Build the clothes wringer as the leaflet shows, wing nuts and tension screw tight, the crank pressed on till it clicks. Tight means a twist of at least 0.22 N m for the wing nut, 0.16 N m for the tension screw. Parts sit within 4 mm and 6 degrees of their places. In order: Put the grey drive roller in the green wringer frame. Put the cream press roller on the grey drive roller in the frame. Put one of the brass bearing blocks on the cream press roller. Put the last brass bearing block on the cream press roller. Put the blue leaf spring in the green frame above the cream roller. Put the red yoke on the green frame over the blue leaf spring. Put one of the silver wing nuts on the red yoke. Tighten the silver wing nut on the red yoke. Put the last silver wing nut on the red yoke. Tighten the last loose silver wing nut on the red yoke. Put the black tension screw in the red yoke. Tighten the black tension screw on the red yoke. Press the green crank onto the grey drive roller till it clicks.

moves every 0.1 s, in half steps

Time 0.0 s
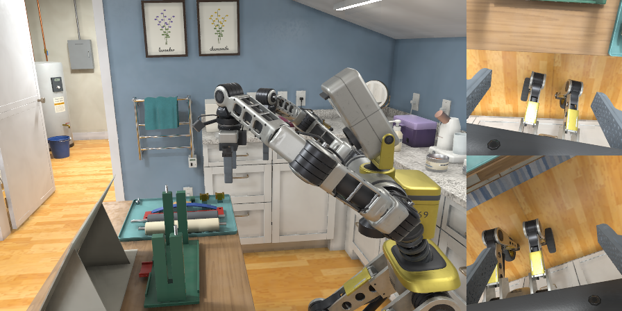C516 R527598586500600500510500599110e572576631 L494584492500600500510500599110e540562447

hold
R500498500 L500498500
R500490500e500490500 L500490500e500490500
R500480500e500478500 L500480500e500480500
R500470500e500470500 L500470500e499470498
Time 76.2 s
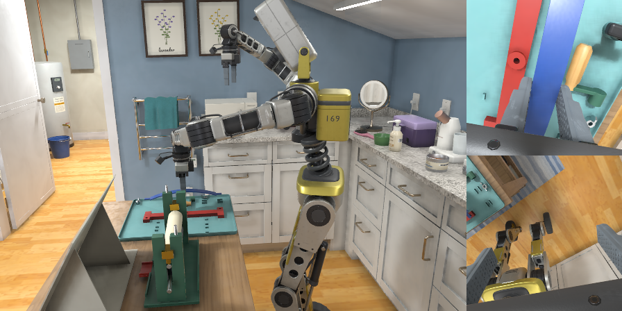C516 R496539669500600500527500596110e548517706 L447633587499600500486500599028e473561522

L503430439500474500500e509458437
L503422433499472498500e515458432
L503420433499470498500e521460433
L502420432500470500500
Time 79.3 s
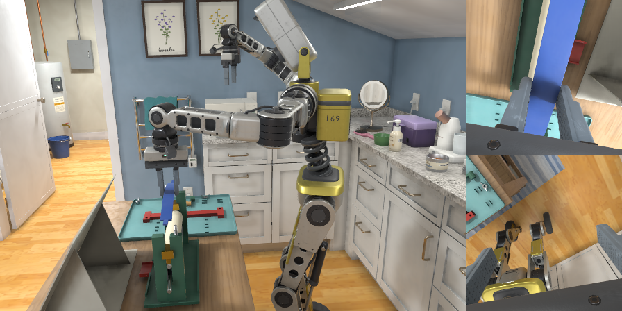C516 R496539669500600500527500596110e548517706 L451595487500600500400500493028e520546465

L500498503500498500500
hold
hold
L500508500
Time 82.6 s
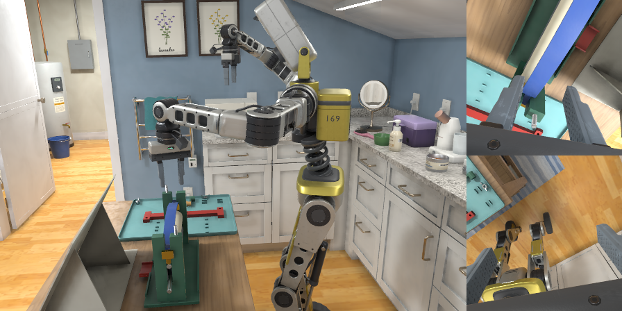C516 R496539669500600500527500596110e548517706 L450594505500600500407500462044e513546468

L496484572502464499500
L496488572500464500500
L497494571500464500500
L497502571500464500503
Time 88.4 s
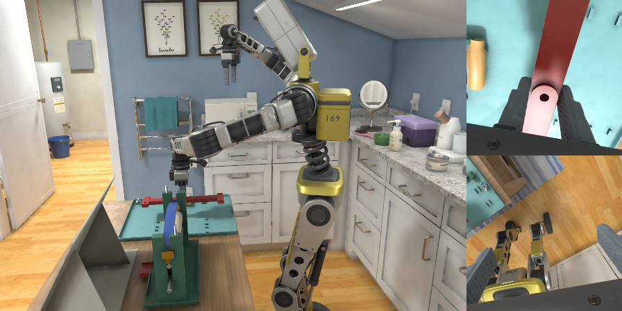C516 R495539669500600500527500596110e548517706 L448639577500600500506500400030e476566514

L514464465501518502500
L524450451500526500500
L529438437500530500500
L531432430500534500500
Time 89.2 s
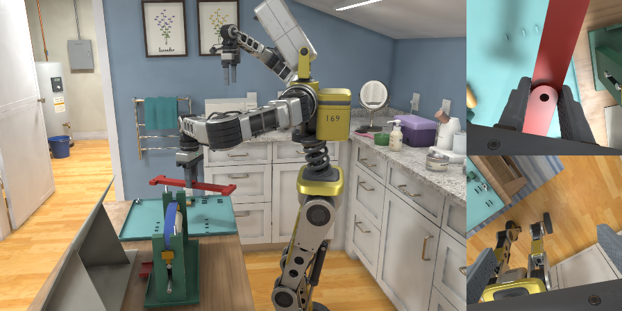C516 R496539669500600500527500596110e548517706 L460612549500600500457500410030e490552486

L533430429500536500500
L531430428499536498500
L529434427499536498500
L524440428500536500500
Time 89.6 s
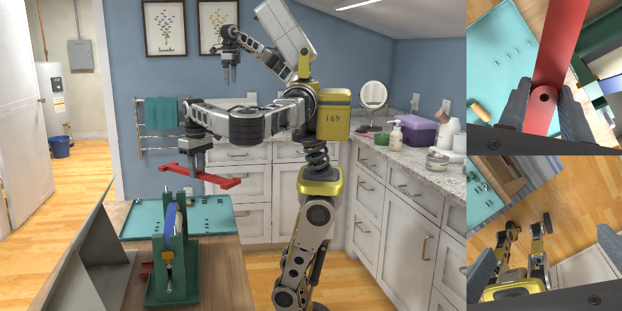C516 R496539669500600500527500596110e548517706 L467598533500600500434500425030e504547473

L517448428500536500500
L509456427499536498500
L499468424499536498500
L489480424500536500500
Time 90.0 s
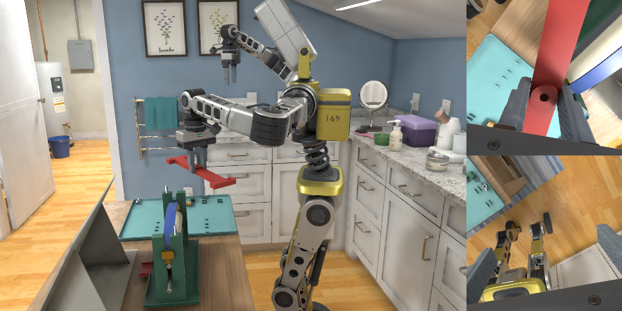C516 R496539669500600500527500596110e548517706 L468590517500600500415500447030e517546466

L479492424500536500500
L470504425498536501500
L460516425498536501500
L452526424500534500500
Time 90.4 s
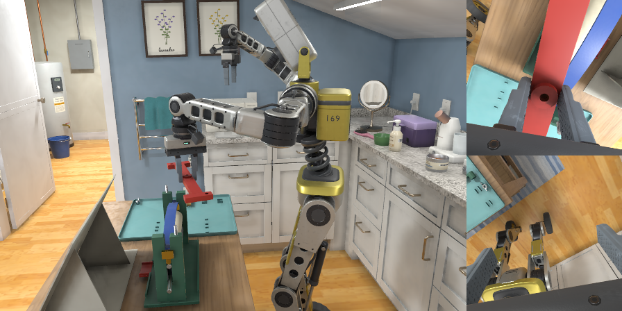C516 R496539669500600500527500596110e548517706 L461592500500600501404500473030e523546464

L449532430500530500500
L452532441498528501500
L465522459498520501500
L478512476498512501500
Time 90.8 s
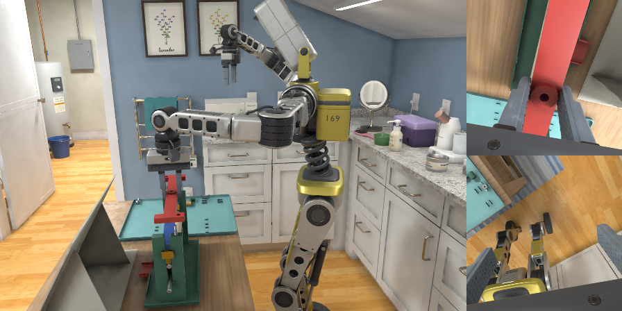C516 R495539669500600500527500596110e548517706 L452598488500600501400500491030e521546465

L490504490
hold
hold
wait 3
L500498503
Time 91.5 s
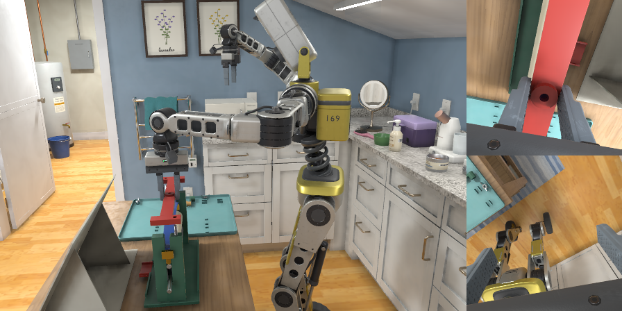C516 R496539669500600500527500596110e548517706 L451599487500600500400500492030e520546465

hold
hold
hold
L498504501
L497512500
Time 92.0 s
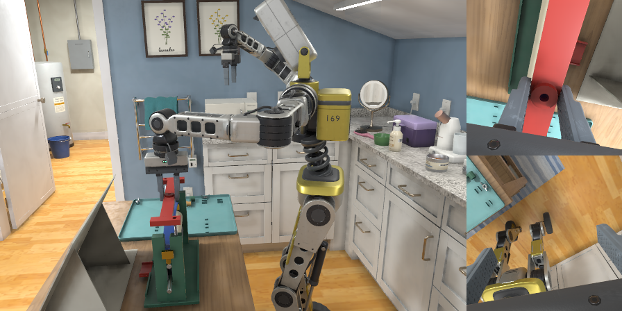C516 R496539669500600500527500596110e548517706 L451600488500600500400500492030e520546465

L499510498
L500502497
L503498498
L504498499
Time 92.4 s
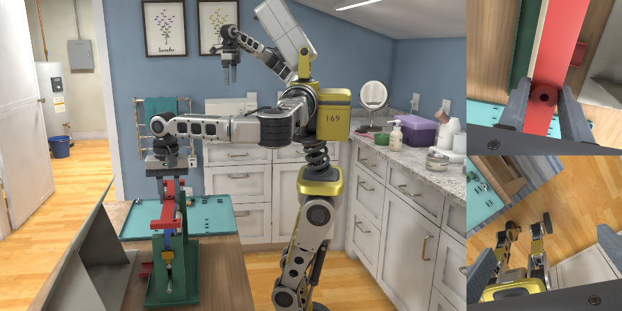C516 R496539669500600500527500596110e548517706 L451601487500600500400500492030e520546465

L504498502
L502498506
L499500506
L498500504
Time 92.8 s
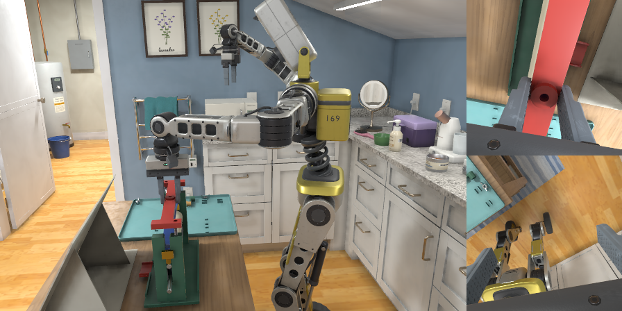C516 R496539669500600500527500596110e548517706 L451602488500600500400500492030e520546465

L496498501
L496500498
L499506498
L502514499
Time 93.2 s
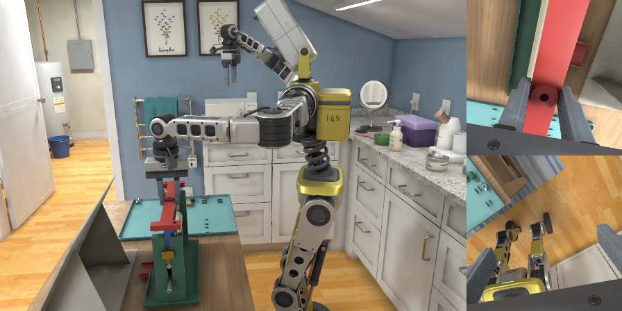C516 R496539669500600500527500596110e548517706 L451603488500600500400500492030e520547465

L503518500
L503518500
L500512500
L500506500
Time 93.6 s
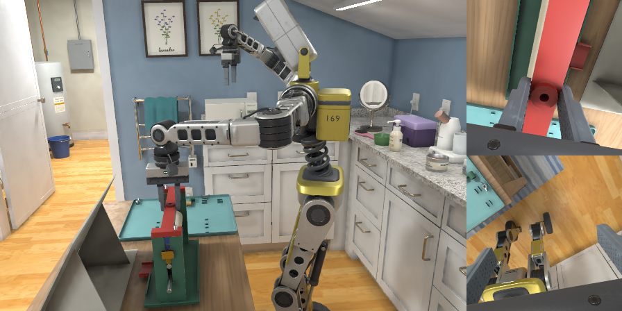C516 R496539669500600500527500596110e548517706 L451607488500600500400500492030e520547465

hold
hold
L500502500500500500514
L500502500500500500512
hold
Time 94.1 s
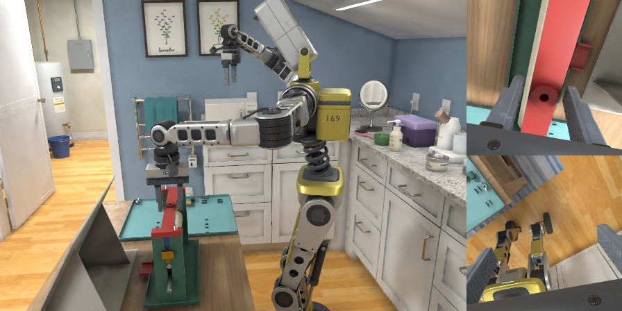C516 R496539669500600500527500596110e548517706 L451607488500600500400500492044e520547465

hold
L500496500
L502482499
L501466504500498500496
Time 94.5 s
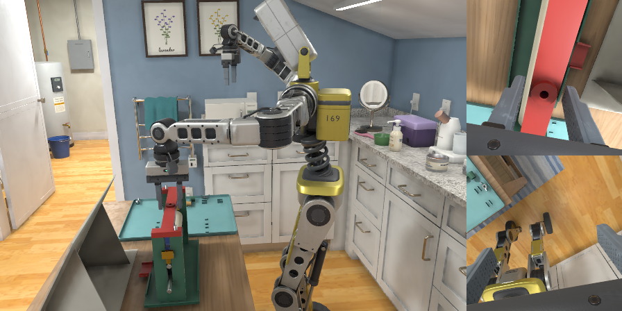C516 R496539669500600500527500596110e548517706 L451605488500600500400500492039e520547465

L505460531500490500500
L509460560500480500497
L512472585500472500500
L514488601500466500496
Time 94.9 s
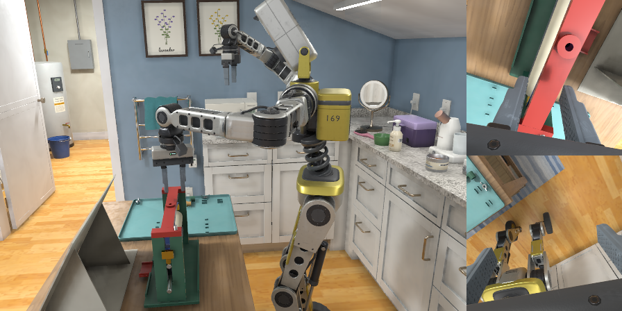C516 R496539669500600500527500596110e548517706 L453597502499600500403499475032e517547466

L514496608500462500500
L514496608500462500496
L514496608502462499500
L514500608502462499497e437502539
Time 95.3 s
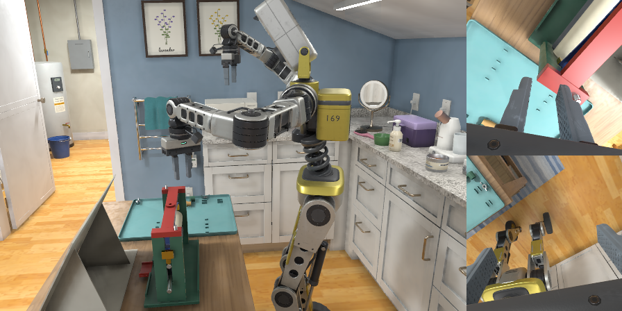C516 R496539669500600500527500596110e548517706 L456597527499600500414499448025e506548472

L514506608502462499500
L514510608500462500500
L516518607500462500500
L515526605500464500497
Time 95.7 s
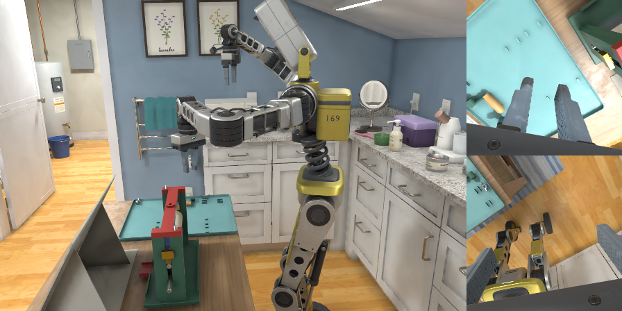C516 R496539669500600500527500596110e548517706 L460600551500600499432499426022e491550484

L514534601502464499507
L513540599503464500500
L513548597501466502500e455522575
L512554595500468500500
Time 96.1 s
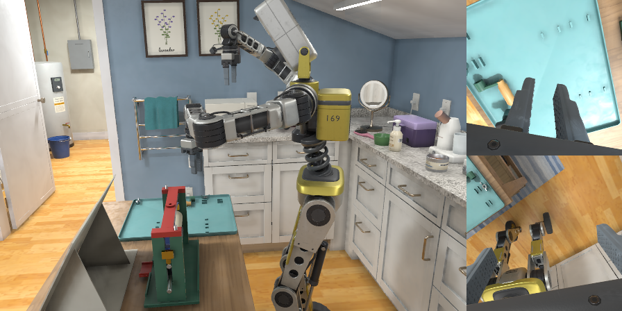C516 R496539669500600500527500596110e548517706 L463610573500600500454500411022e480555500

L511556593500468500500
L513560589501468502500
L512562588501470502500
L512562588501470502500
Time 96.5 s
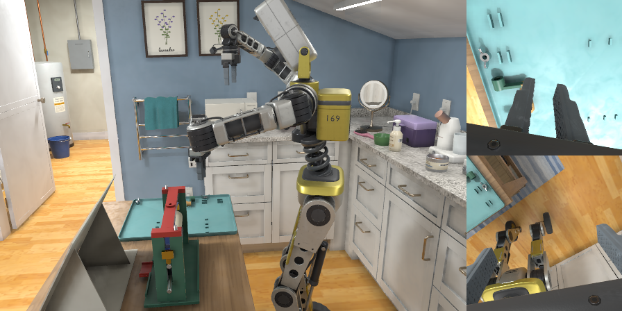C516 R496539669500600500527500596110e548517706 L465623593500600499476499403022e474563519

L513562589501468502500
L512560588500470500500
L511556583502472499500
L509552573503474500500
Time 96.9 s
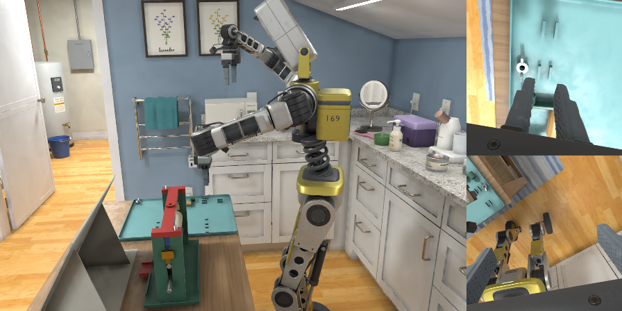C516 R496539669500600500527500596110e548517706 L468636612501600500499500400022e475572539

L506538552501482502500
L504522532501488502500
L499508516
L500502503
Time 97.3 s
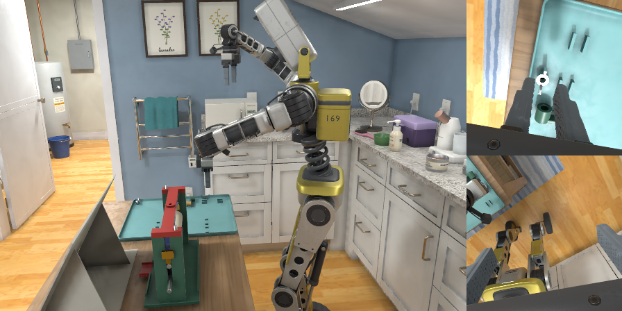C516 R496539669500600500527500596110e548517706 L469641618500600500507500400022e477575547

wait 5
L499500498
hold
hold
hold
